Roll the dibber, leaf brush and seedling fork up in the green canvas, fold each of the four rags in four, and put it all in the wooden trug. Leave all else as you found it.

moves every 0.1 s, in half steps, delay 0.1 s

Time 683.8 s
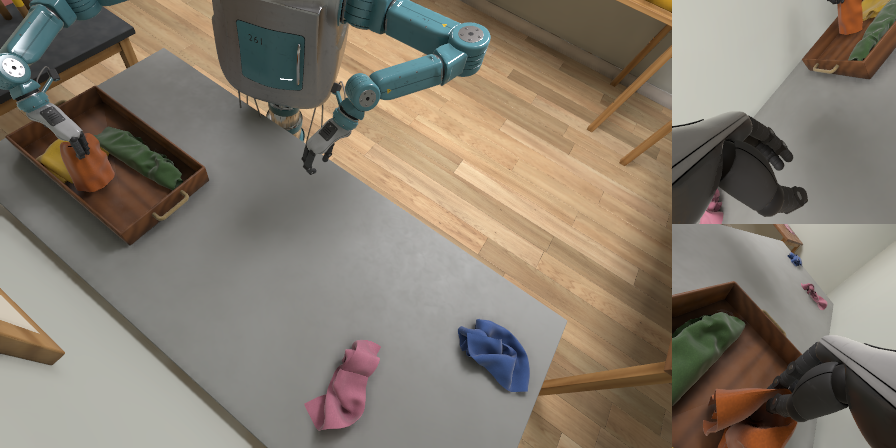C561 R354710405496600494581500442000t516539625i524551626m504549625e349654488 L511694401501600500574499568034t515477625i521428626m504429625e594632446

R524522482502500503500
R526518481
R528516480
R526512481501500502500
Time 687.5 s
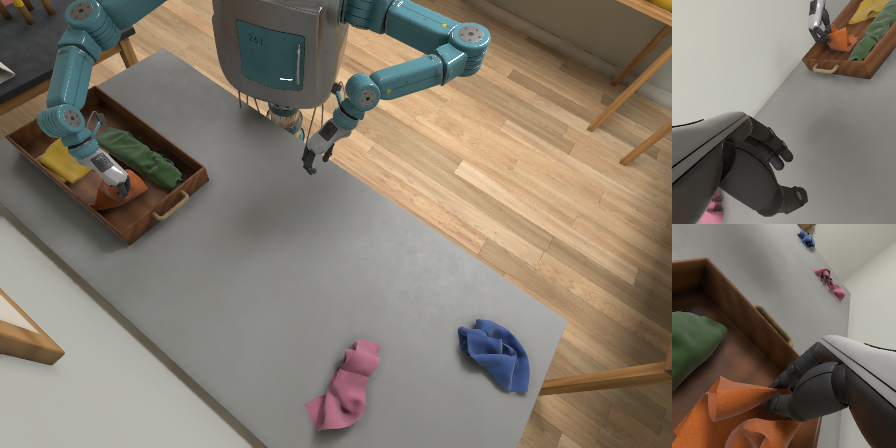C561 R378726388488599500581509442000t516539625i524551626m504549625e363661469 L511694401501600500574499568034t515477625i521428626m504429625e594632446

R508508495
R506510494
R504510495501500502500
R507510496
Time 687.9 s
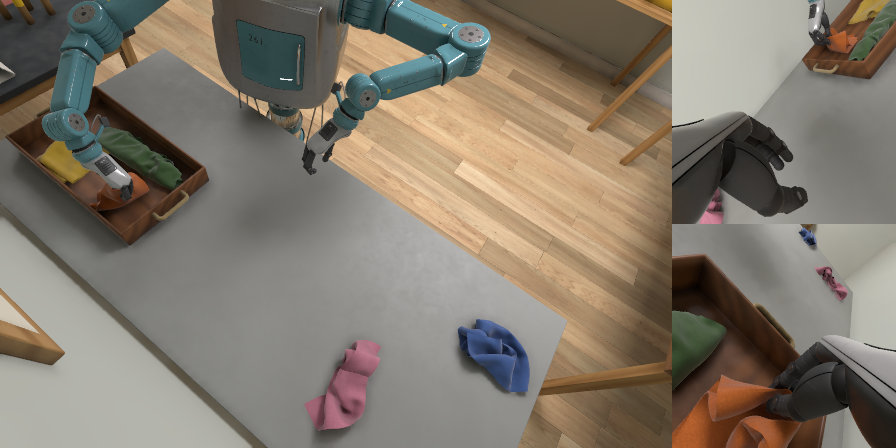C561 R379727387488599500581510442000t516539625i524551626m504549625e365661467 L511694401501600500574499568034t515477625i521428626m504429625e594632446

R507508496
R507508496
R507510496
R507510496501500502500
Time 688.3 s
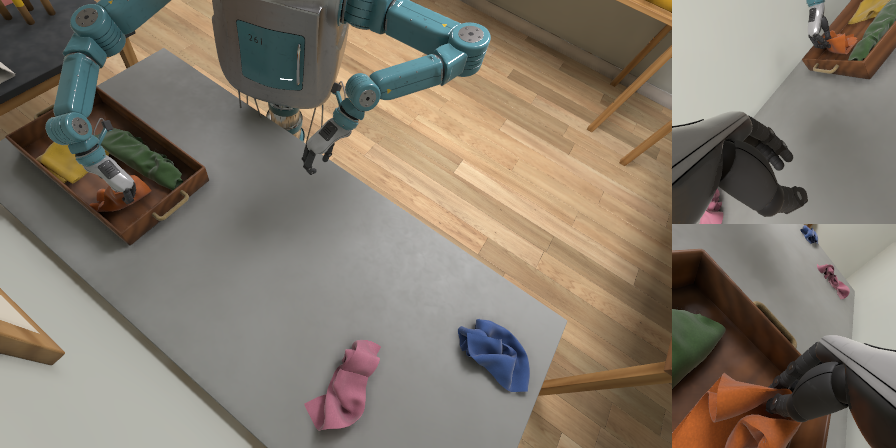C561 R381729386487599501581511442000t516539625i524551626m504549625e367662466 L511694401501600500574499568034t515477625i521428626m504429625e594632446

R507510496
R507510496
R505510497
R507508496
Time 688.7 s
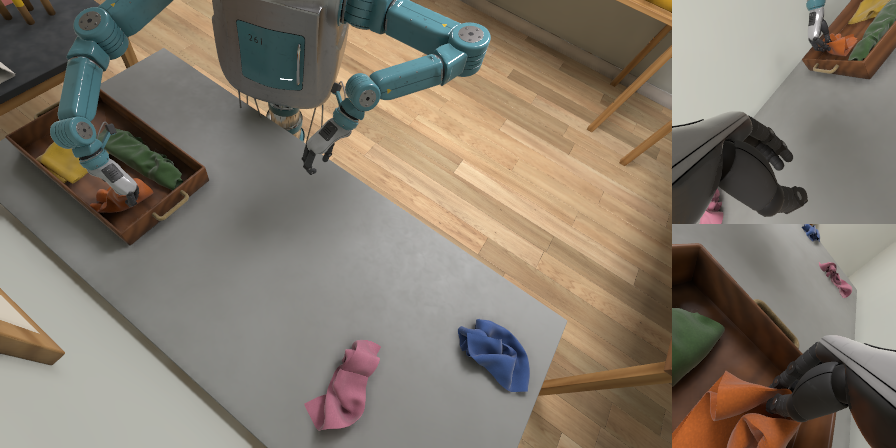C561 R382731385486599501580512442000t516539625i524551626m504549625e368663465 L511694401501600500574499568034t515477625i521428626m504429625e594632446

R507508496
R507510496501500502500
R504510495
R506510494
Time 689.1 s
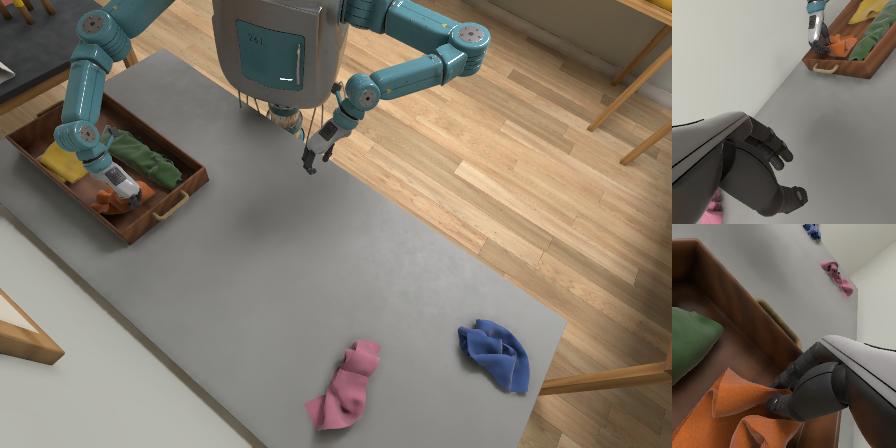C561 R383733384486599502580512442000t516539625i524551626m504549625e370664463 L511694401501600500574499568034t515477625i521428626m504429625e594632446

R507510496
R505508497
R505508497501502502500
R507510496
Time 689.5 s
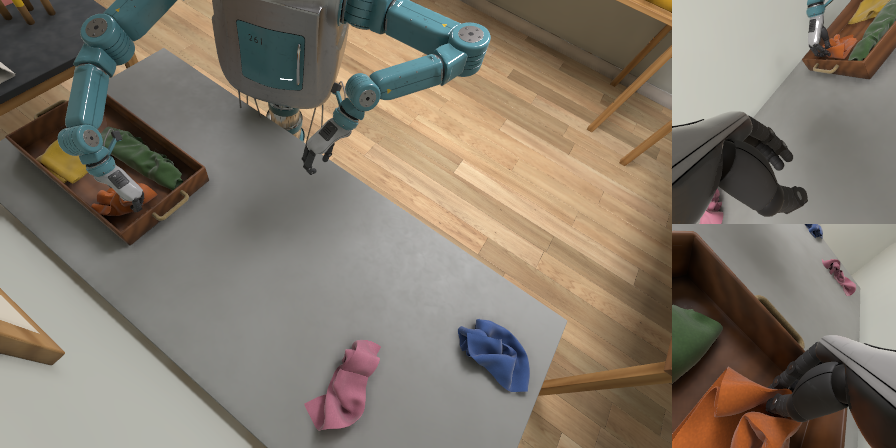C561 R384735383485599502580513442000t516539625i524551626m504549625e372665462 L511694401501600500574499568034t515477625i521428626m504429625e594632446

R507510496
R504510495
R505508497
R503506498
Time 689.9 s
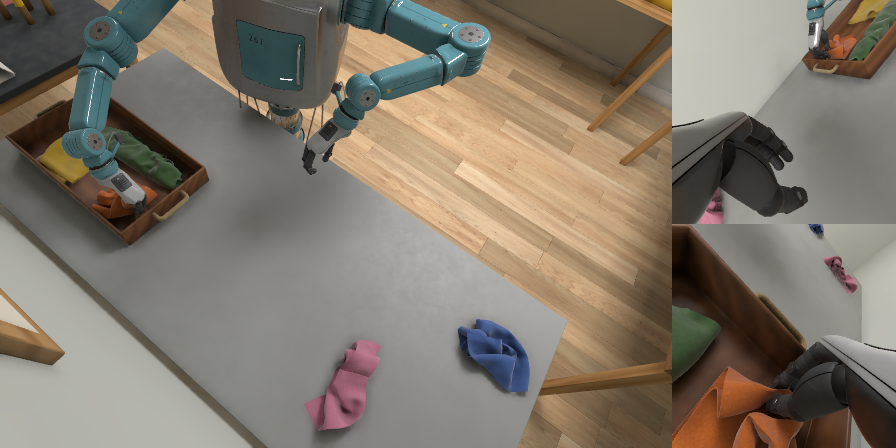C561 R386737383485599502580514441000t516539625i524551626m504549625e374666461 L511694401501600500574499568034t515477625i521428626m504429625e594632446

hold
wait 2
R500500500i496487495
R502500499499498498500t500513495i496493497m500500499
R503500498t500500498i497505499m500509500
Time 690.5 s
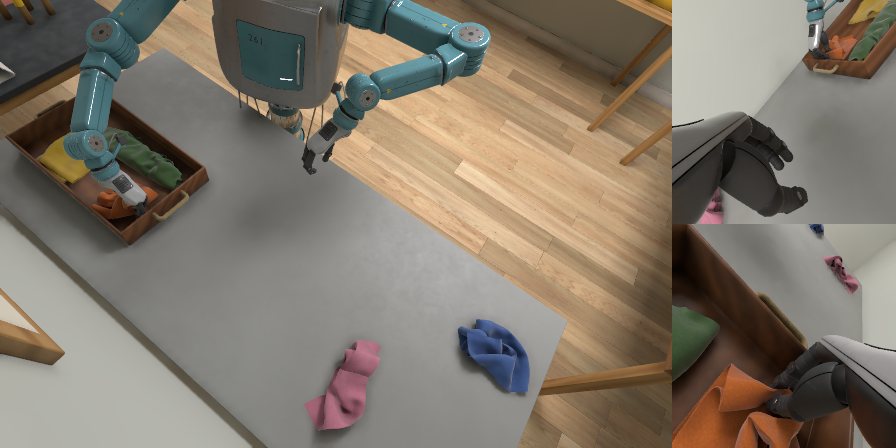C561 R386738382485599502580514441000t516539625i524551626m504549625e375666460 L511694401501600500574499568034t515477625i521428626m504429625e594632446

R503502498498500497500t500491499i498514500m500514500
R503502498498500497500t501490499i499516500m500515500
R507500496t500489500i500514499m500515501
Rt500495500i500505500m500513501
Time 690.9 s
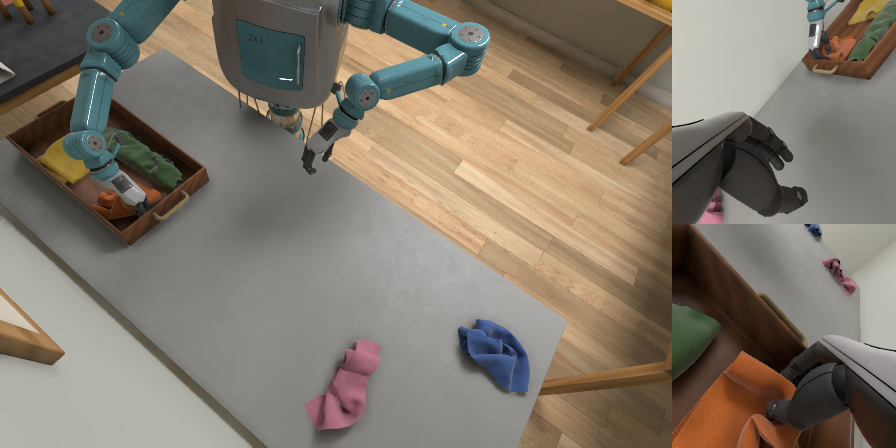C561 R386738382487599501580511441012t515533624i521561626m504558624e375667461 L511694401501600500574499568034t515477625i521428626m504429625e594632446

Ri500500499
R503496498497500499500i500498500m500506500
hold
Rm500503501
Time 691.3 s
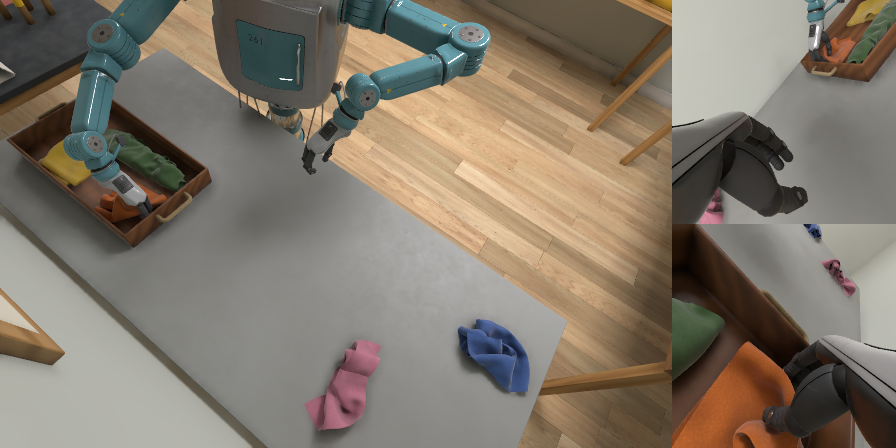C561 R387738382487599501580511441024t515528624i521566625m504568625e375667461 L511694401501600500574499568034t515477625i521428626m504429625e594632446

Rt500505499i500499499m500501500
Rt501511498i500495499m500498500
R505492497t501513497i500493498m500497499
R507486496499498498500t500508498i500496499
